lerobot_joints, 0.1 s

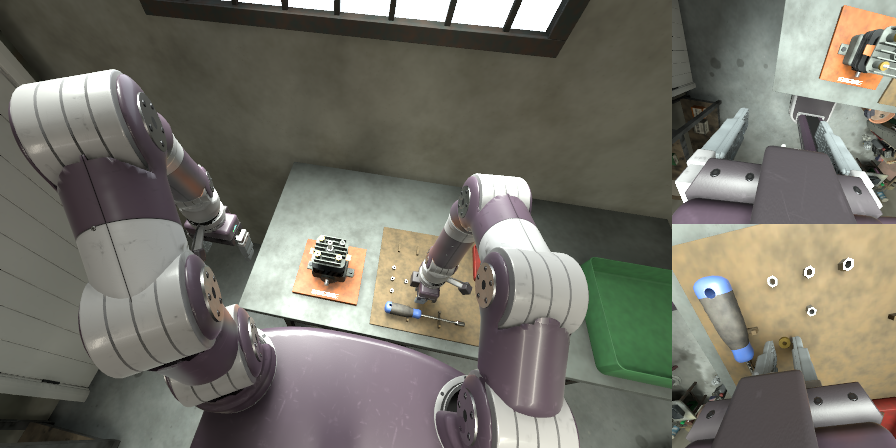R joints -5 56 36 87 9 1 -94, 388 -159 836, 0 0 -100, 100 0 0, 25. L joints 31 2 38 115 0 25 -31, 300 332 1084, -1 0 -100, 0 -100 0, 94. Torso joints 859. Base. Camera 11 15 1722, 54 11 -84, 21 -98 0
{"right_j1.pos": -5.0, "right_j2.pos": 56.1, "right_j3.pos": 36.0, "right_j4.pos": 86.9, "right_j5.pos": 8.9, "right_j6.pos": 1.0, "right_j7.pos": -94.2, "right_grip.pos": 26, "left_j1.pos": 31.0, "left_j2.pos": 2.2, "left_j3.pos": 38.1, "left_j4.pos": 115.1, "left_j5.pos": -0.1, "left_j6.pos": 24.9, "left_j7.pos": -30.7, "left_grip.pos": 100, "t1.pos": 858.9, "forward.pos": 0.0, "left.pos": 0.0, "turn_left.pos": 0.0}

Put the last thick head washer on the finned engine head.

{"right_j1.pos": -5.3, "right_j2.pos": 61.8, "right_j3.pos": 29.6, "right_j4.pos": 89.8, "right_j5.pos": 10.5, "right_j6.pos": -1.3, "right_j7.pos": -95.4, "right_grip.pos": 26, "left_j1.pos": 31.0, "left_j2.pos": 2.1, "left_j3.pos": 38.0, "left_j4.pos": 115.2, "left_j5.pos": -0.1, "left_j6.pos": 25.0, "left_j7.pos": -30.7, "left_grip.pos": 100, "t1.pos": 858.7, "forward.pos": 0.1, "left.pos": 0.0, "turn_left.pos": 0.0}
